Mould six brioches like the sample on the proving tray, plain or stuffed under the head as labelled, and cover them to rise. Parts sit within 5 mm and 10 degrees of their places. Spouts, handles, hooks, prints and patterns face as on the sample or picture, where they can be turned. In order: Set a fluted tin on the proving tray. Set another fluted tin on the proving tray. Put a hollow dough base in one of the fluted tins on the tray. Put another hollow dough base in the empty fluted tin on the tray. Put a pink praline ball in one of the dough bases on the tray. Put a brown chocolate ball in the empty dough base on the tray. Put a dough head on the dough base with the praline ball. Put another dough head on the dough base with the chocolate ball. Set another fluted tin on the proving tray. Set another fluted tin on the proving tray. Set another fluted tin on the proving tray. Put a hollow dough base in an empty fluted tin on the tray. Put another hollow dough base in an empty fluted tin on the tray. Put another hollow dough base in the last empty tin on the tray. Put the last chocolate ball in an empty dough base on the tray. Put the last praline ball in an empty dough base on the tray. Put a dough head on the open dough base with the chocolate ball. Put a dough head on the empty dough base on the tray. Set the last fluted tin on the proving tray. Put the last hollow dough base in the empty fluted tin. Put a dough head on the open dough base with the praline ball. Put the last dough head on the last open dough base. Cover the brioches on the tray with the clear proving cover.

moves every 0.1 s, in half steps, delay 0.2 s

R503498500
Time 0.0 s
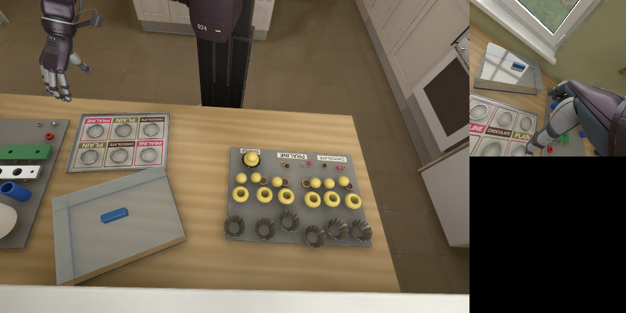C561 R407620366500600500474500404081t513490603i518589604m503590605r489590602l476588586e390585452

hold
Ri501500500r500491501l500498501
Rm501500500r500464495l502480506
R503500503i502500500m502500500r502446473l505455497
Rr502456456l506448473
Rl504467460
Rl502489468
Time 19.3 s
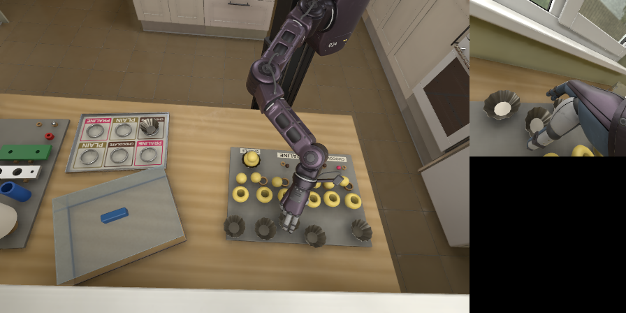C561 R562675293520596482445495417080t512493604i520586605m505586605r492534555l482533550e536624380

R546516472
R521518488499500501500
hold
hold
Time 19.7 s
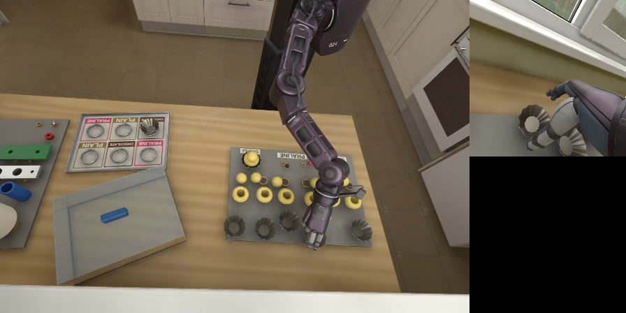C561 R574677285521596483450496414080t512493604i520586605m505586605r492534555l482533550e549627375

R500498503
hold
R503502503
R501518504
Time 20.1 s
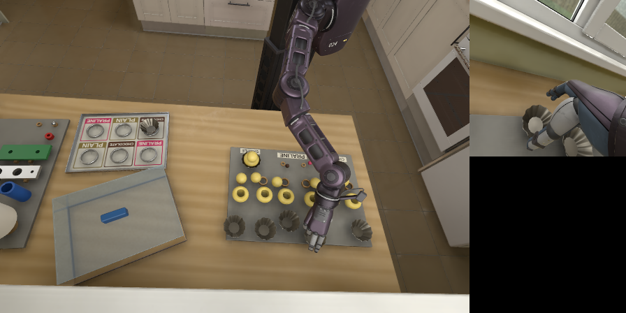C561 R574678285521596482450495414080t512493604i520586605m505586605r492534555l482533550e549627375

R500534503
R500542503
R500540503
R500524503
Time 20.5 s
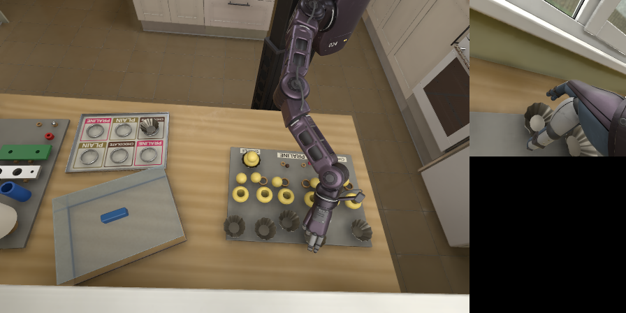C561 R574683285521596482450495414080t512493604i520586605m505586605r492534555l482533550e551630375

hold
R500498503
hold
hold
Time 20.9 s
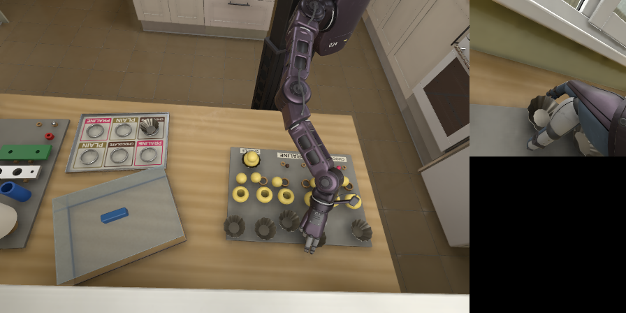C561 R574687285521596482450495414080t512493604i520586605m505586605r492534555l482533550e552631375

hold
hold
R500496506
hold
R499496504
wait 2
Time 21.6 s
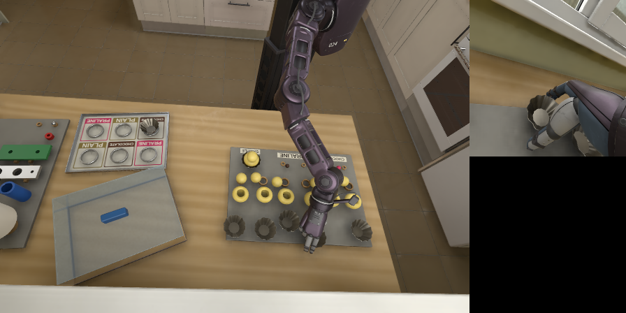C561 R574687285521596482450495414080t512493604i520586605m505586605r492534555l482533550e551631375

Rt500513500i500490500m500488500
hold
Rt500512500i500491499m500489500
Rt500510500i500491499m500489500
Rt500501500i500502500m500495500
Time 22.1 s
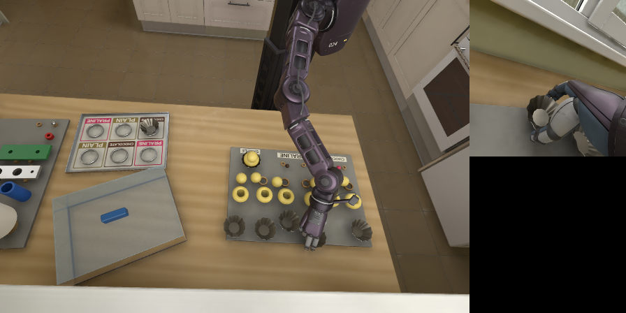C561 R574687285521596482450495414058t512505604i520576605m505575605r492534555l482533550e551631375

Rm500495500
Rt501506500i499497500m500500499
Rt500511500i499493500m500498499r500500498l501500498
R500482503
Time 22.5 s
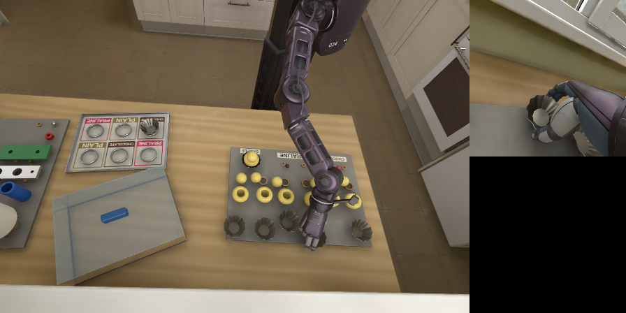C561 R574687285521596482450495414054t513506604i520577605m505570606r492534555l482533550e551631375

R500450503m500497499r500500497
R496418507500502500500l500500498
R489398511500506500500r500500498l500500498
R466402522500510500500m500497500r500500498l500500498
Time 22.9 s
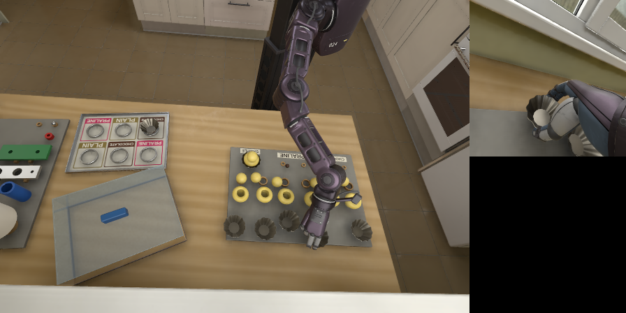C561 R574679285521596482449495414051t512509604i520575605m505570605r492534552l482533548e548627375

R436424537500514500500
R409454550500518500500r500500498l500500498
R397480555500520500500
R395492558500520500500
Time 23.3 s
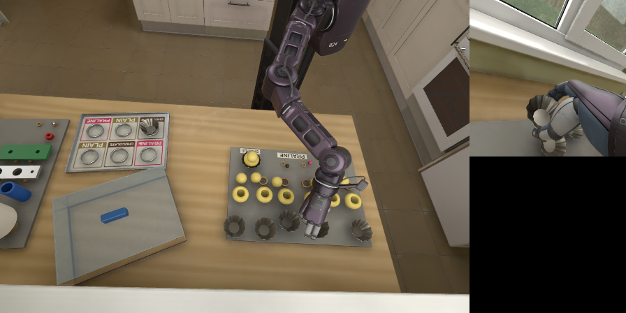C561 R563664291519596480442495419051t512509604i520575605m505570605r492534550l482534546e535620380

R396498560500518500500
R396498560500518500500r500501499l500501499
R393500559500520500500
R395500558500520500500
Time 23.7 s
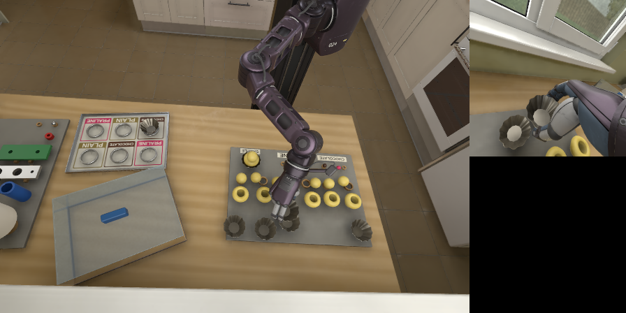C561 R544663300517596477433494426051t512509604i520575605m505570605r492534549l482534544e522619387

R393498557501520501500
R395498558503518500500
R395498558501518499500
R395498558500520500500
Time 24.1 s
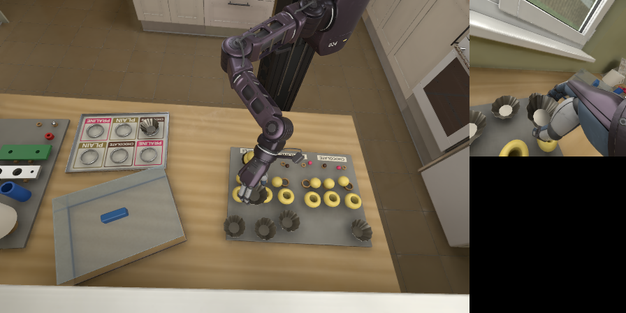C561 R520663313513596475423495437051t512509604i520575605m505570605r492535548l482535544e507617402

R396498557500520500500
R397500555501520501500
R396500557501520501500
R395500558501520501500e475496555
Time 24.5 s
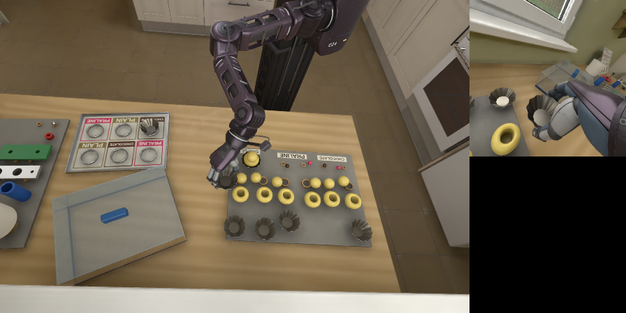C561 R499663324510596474415495448051t512509604i520575605m505570605r492535548l482535544e500615414

R396498557500518500500e480498551
R396498557500518500500e482500548
R396498557500520500500
R397498555500520500500
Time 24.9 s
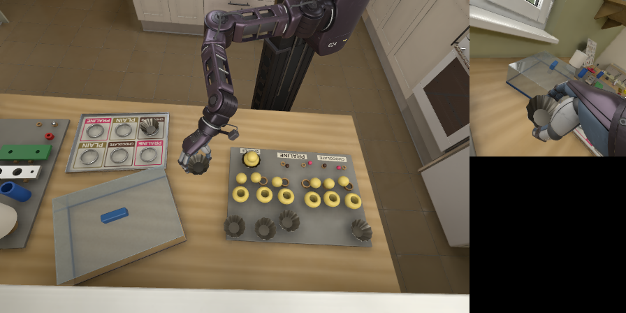C561 R478663335507596473409495459051t512509604i520575605m505570605r492535548l482535544e495614425

R397498555501520501500
R396500557500520503500
R396500557499520501500
R399510554500518500500e499508504
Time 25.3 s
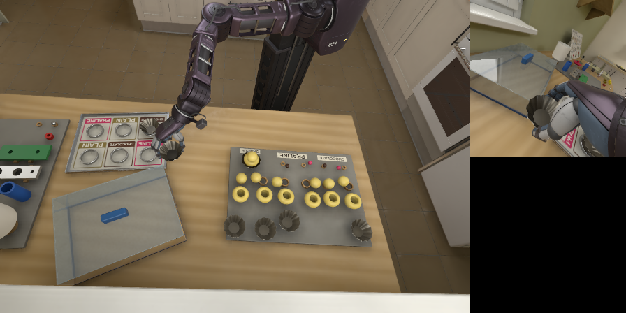C561 R456663346503596473404495472051t512509604i520575605m505570605r492535548l482535544e494613431

R405530551500518500500e502516493
R429554539501516501500e503522480
R460576522500514503500
R487578507
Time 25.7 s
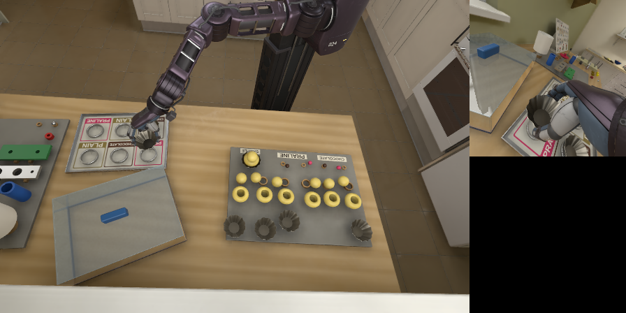C561 R438669355500596472401495484051t512509604i520575605m505570605r492535548l482535544e494615430

R500564503
R504538501
hold
hold
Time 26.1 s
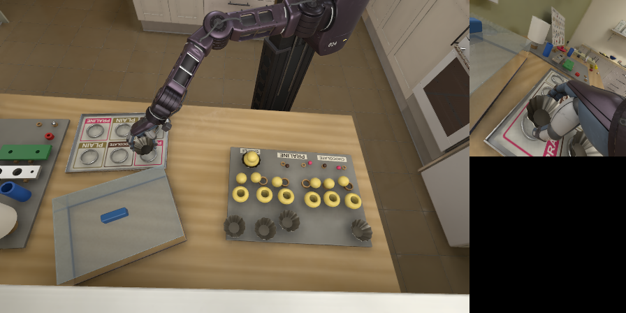C561 R435682356498596472401495487051t512509604i520575605m505570605r492535548l482535544e495618426

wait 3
R506500500
R507500499
hold
hold
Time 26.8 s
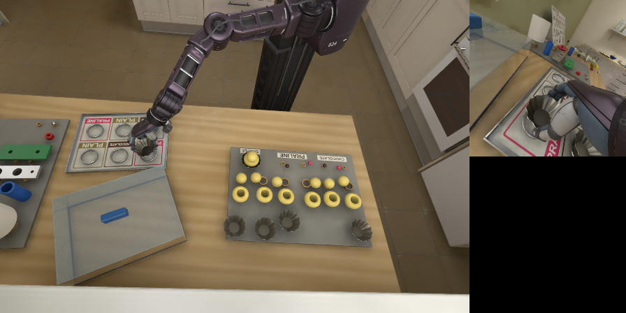C561 R436683356498596472401494487051t512509604i520575605m505570605r492535548l482535544e495618425

hold
R503514497
R501528496
R503532497
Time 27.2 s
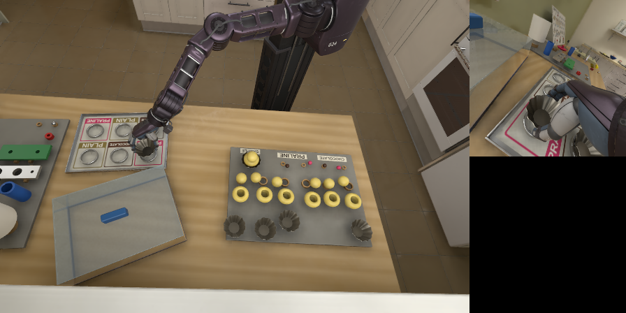C561 R436684356498596472401494487051t512509604i520575605m505570605r492535548l482535544e495618424

R503524500
R504512501
hold
hold
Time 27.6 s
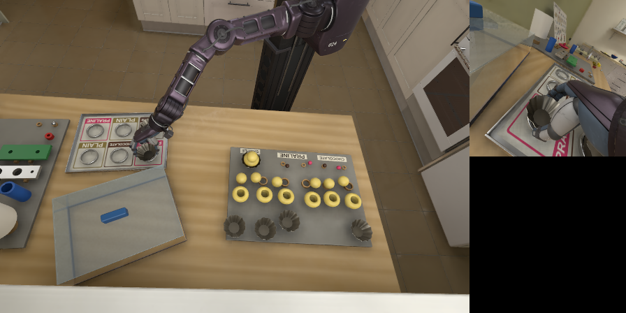C561 R435689355498596472401494487051t512509604i520575605m505570605r492535548l482535544e497619421

hold
Rt500504500i500497500m500499500
Rt499500500i500500501m500501500
Rt500498500i500502500m500502500
Rt500496500i500504500m500504500
Rt500488500i500509500m500511500r500500502l500500501
Rt500484499i500510499m500514500
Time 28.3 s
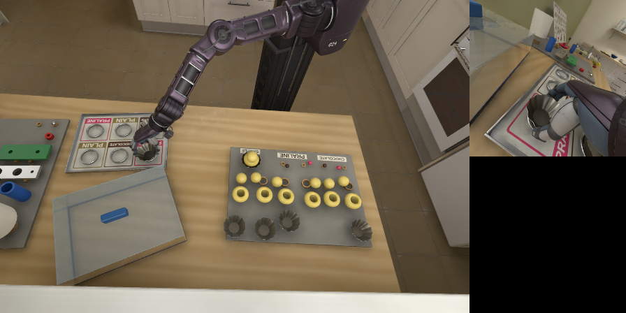C561 R435689356498596472401495487054t512508604i520577605m505571605r492535548l482535544e497620420

Ri500505500r500499505l500499505
R504498501t500495500
Rr500500504l500500503
Rl500499502
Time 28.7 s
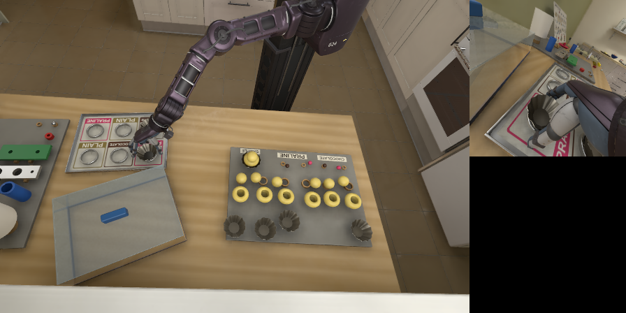C561 R435689355498596472401494487081t512492604i520585606m505585605r492534552l482534547e497620420

R504480501
R504450501
R511418500501498499500e485488545
R521396499500492500500
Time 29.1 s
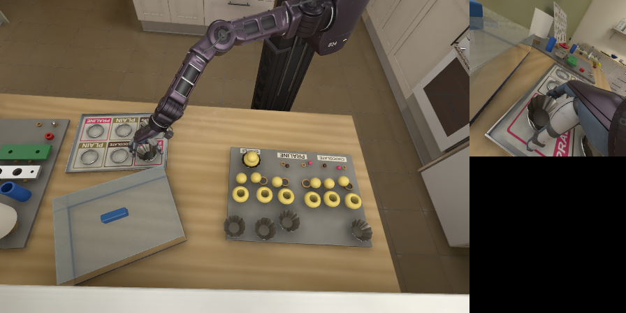C561 R435687355498596472401494487080t512493604i520586605m505586605r492534555l482533550e496618422

R547402491500486500500
R578426483501478501500
R608458473503474503500
R619482470503474503500
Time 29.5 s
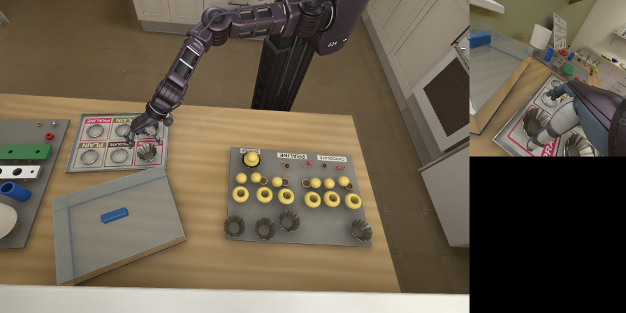C561 R441669354500596473402495481080t512493604i520586605m505586605r492534555l482533550e493614433

R622496470501474501500e498494510
R623500469501474501500e500502500
R625500470501474501500e502502490
R623500469503474500500e503504483
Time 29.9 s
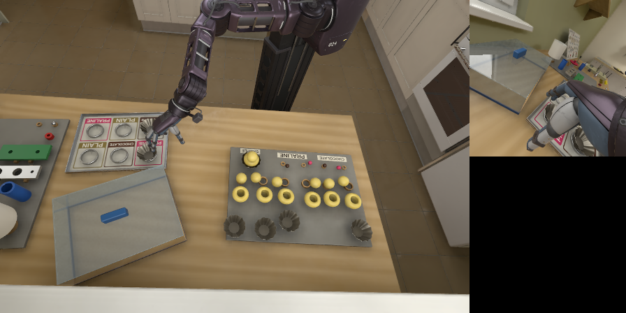C561 R461665350502597474406493466080t512493604i520586605m505586605r492534555l482533550e493612436

R623500469503474500500
R623500469503474500500
R622500470501474501500
R621500472501474501500
